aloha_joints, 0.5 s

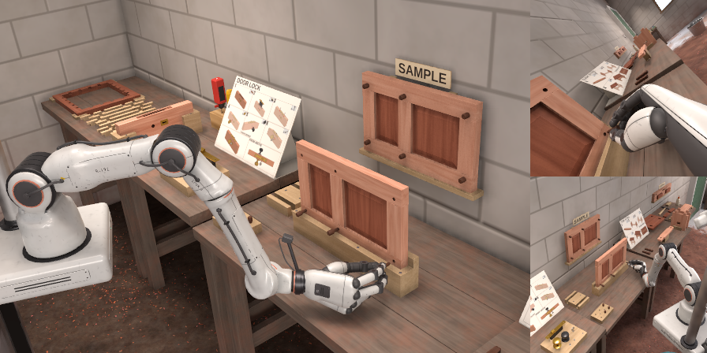R joints 17 74 87 21 -76 106, 843 -190 90, 93 34 -15, 35 -94 0, 2, tips 22 56 176, 34 78 177, 8 80 178, -14 61 79, -31 60 72. Torso joints 560. Base. Camera 367 -1382 1044, 16 87 -46, 97 -23 -10
[0.302, 1.294, 1.526, 0.371, -1.334, 1.857, 0.01, 0.022, 0.056, 0.176, 0.034, 0.078, 0.177, 0.008, 0.080, 0.178, -0.014, 0.061, 0.079, -0.031, 0.060, 0.072, 0.560, 0.000, 0.000, 0.000]

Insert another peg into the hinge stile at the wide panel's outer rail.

[0.290, 1.300, 1.501, 0.367, -1.309, 1.846, 0.00, 0.022, 0.074, 0.169, 0.032, 0.069, 0.174, 0.008, 0.069, 0.173, -0.014, 0.062, 0.079, -0.031, 0.060, 0.072, 0.560, 0.000, 0.000, 0.000]
